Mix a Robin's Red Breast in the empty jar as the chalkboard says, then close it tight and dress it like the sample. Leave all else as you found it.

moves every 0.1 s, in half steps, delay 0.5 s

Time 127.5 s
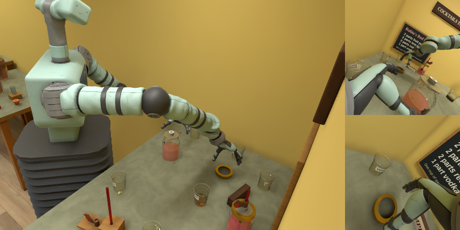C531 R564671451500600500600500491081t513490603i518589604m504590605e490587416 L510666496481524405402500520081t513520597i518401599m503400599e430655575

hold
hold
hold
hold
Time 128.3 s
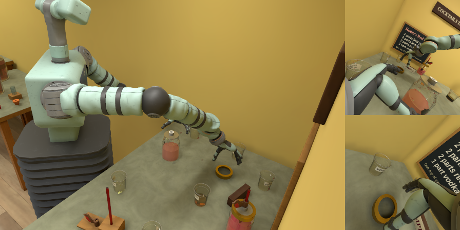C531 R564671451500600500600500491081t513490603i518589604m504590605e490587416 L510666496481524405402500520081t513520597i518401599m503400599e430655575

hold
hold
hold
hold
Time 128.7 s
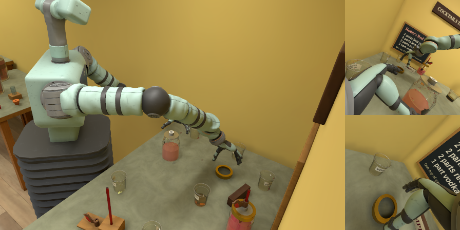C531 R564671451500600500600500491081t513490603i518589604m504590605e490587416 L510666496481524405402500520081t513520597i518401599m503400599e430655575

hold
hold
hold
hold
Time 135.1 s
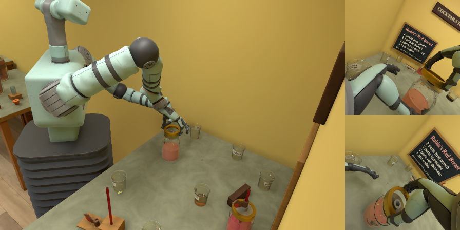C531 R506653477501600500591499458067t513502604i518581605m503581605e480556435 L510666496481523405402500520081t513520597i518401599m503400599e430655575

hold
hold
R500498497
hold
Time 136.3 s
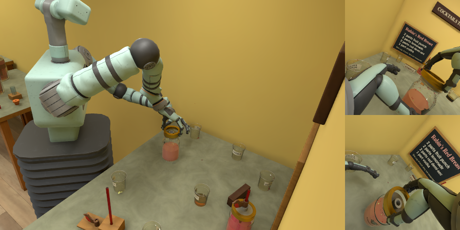C531 R506653477500600500591499458067t513502604i518581605m503581605e480556435 L509666494481523405402501520081t513520598i518401599m503401600e430655573

L492506474t500499500i500499500m500500501
hold
hold
hold
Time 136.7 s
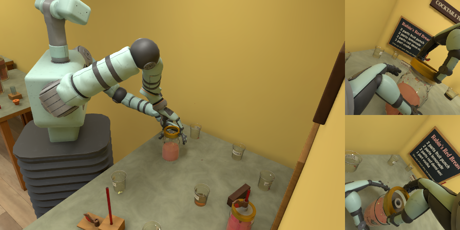C531 R505653476500600500591500458067t513502604i518581605m503581605e481556435 L506671479481523405402501520081t513516600i518406602m503405602e431659565

L498498499t500499501i500506503m500504502
Lt500494503i500511503m500509502
Lt500489504i500514503m500513502
Rt500520499i499483501m501493500 Lt500489503i500511502m500512501
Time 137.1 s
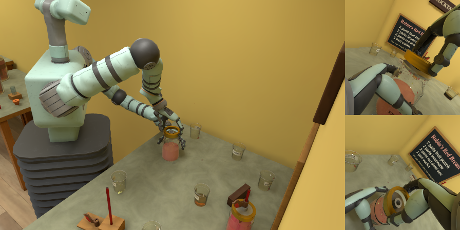C531 R505653476500600500591500458067t513502604i518581605m503581605e481556435 L505672476481523405402500519081t513515600i518405602m503405603e431659563

L497496500t500492502i500504501m500511501
Lt500497500i500500501m500512500
Lt500497501i500510501m500503500
Lt501483502i500518501m500506500
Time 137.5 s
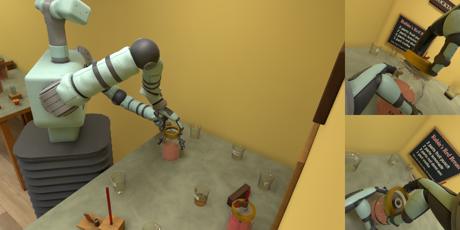C531 R505653476500600500591500458067t513502604i518581605m503581605e481556435 L506673475481523405402500519081t513511603i518415605m503413605e431660563

Lt501471501i500524499m500508499
Lt501470501i500520500
Lt501465502i499525498m500514499
hold
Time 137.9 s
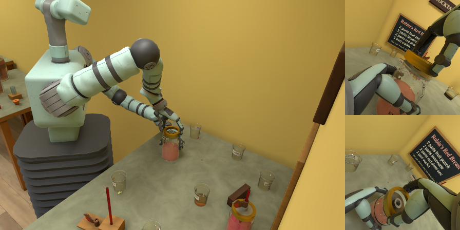C531 R506653476500600500591500458067t513501604i518580605m504581605e481556435 L506673475481523405402500519075t513507604i518418606m503420605e431660563

Lt502467502
L497496498500500500500
R496500499
R494504501499500502500
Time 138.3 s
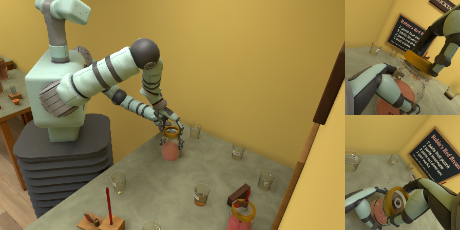C531 R505653476500600500591500458067t513501604i518580605m504581605e481556435 L506673475481523405402500519071t513505604i518422605m503420605e431660563

R496508499
R498508499
R498506499
R498506499t502521499m500494500
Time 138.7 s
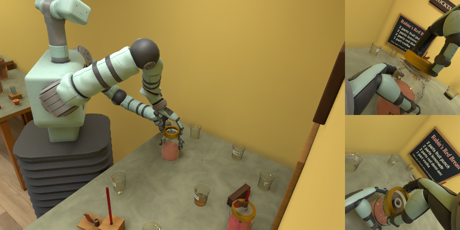C531 R505654477501600500591499458067t513501604i518580605m504581605e481556435 L505672476481523405402500519072t512506604i517421605m503420605e431659563

R498508499
R498508499
hold
R497498500
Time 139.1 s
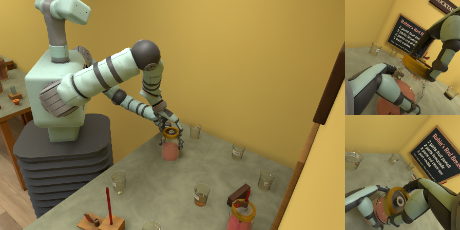C531 R505656477500600499591500458067t513501604i518580605m504581605e481558436 L505672475481523405402500519072t512506604i517421605m503420605e431660563

hold
hold
hold
hold
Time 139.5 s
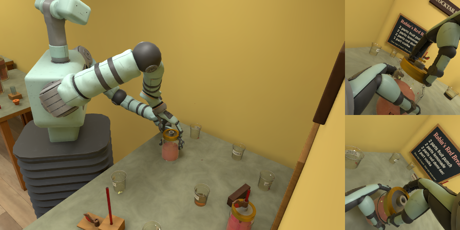C531 R505658476500600499591500458067t513501604i517580605m503581605e482559436 L505672475481523404402500519072t512506605i517421605m503420605e431660563

hold
hold
Rt502523499i499482501m501493500
R497498500500518500500t503532496i499476500m501490499
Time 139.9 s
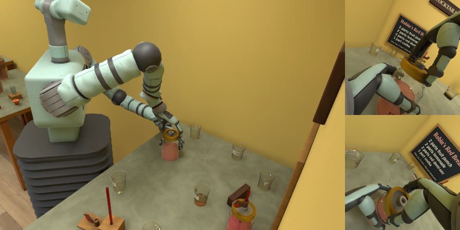C531 R505658477500600499591500458067t513501604i517581605m503581605e482559436 L505672475481523404402500519072t512506605i517421605m503420605e431660563

R498500499500542500500t503533496i499475500
R499500502500570500500m500489500
R499500502500596500500t504533496
R497500500500606500500
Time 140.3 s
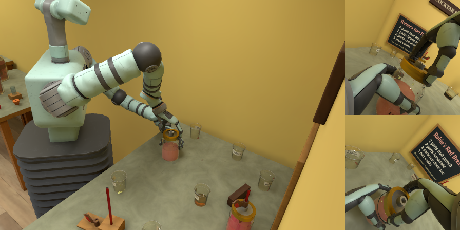C531 R505658477500600499591500458067t513501604i517581605m503581605e482559436 L505672475481523404402500519072t512506605i517421605m503420605e431660563

R497500500498608499500
R497500500498610499500
R496500499500610500500
R494500498500610500500
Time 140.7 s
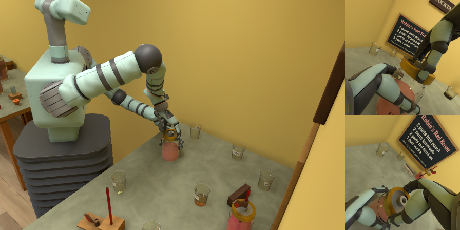C531 R505658477499600500560500420066t512502604i517580605m503581605e483564442 L505672475481523405402500519072t512506605i517421605m503420605e431660563

R496500499500610500500
R496500499500610500500
R496500499500608500500
R496500499500608500500
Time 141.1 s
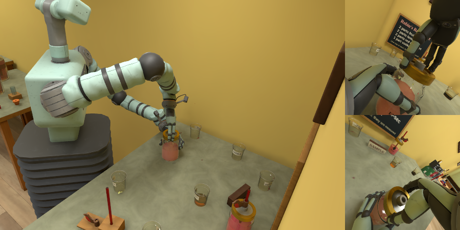C531 R505658477500600500482500402066t514502604i517581605m503581606e485572445 L505672475481523405402500519072t512506604i518421605m503420605e431660563

R496500499502610501500t499534495i499475499
R496502499502610501500
R496502499500610500500
R496500499500610500500 L499498502t504466502
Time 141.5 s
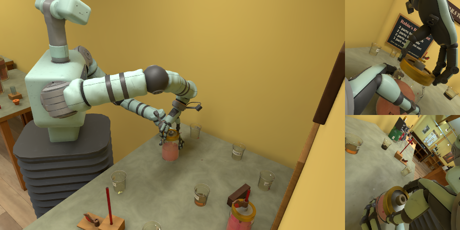C531 R505658477500600500416500446066t515501604i518580605m503580606e489581438 L505672475481523405402501519072t512506604i518421605m504420605e430660563

R496500502502610501500
R496500502502610501500
R496500502502608501500m501491499
R496500502500610500500
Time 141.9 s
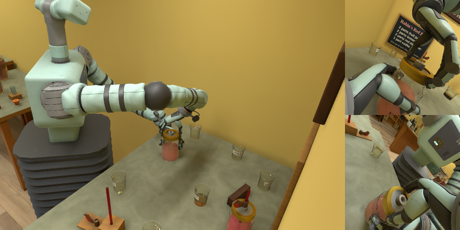C531 R505658476501600499403501524066t515501604i518579605m503579606e490587419 L505672475481523404402501519072t512506604i518421605m504420605e430660563

R498498503501608498500
R496498502503576500500
R495498504503538500500
R496498505500514500500
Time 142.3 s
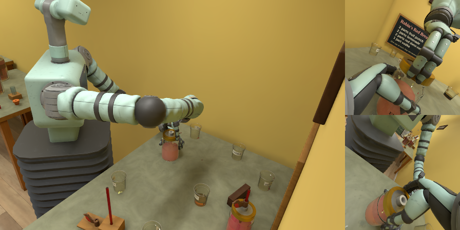C531 R505658476500600499452501587066t513501604i518579605m503579606e486587399 L505672475481523404402501519072t513506604i518421605m504420605e430660563

R498498503500504500500
hold
hold
hold
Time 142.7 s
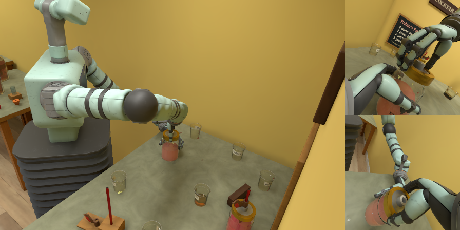C531 R505658476500600500506500600066t511501604i518579605m503580605e482577395 L505672475481523405402501519072t513506605i518421605m503420605e430660563

Rt505534495
hold
hold
hold
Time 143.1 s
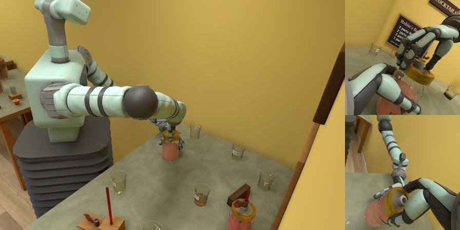C531 R505658476500600500508500600066t511501604i518579605m503580605e482577395 L505672475481523405402501519072t514506605i518421605m503420605e430660563

Rt506535495
Lt501467501
hold
hold
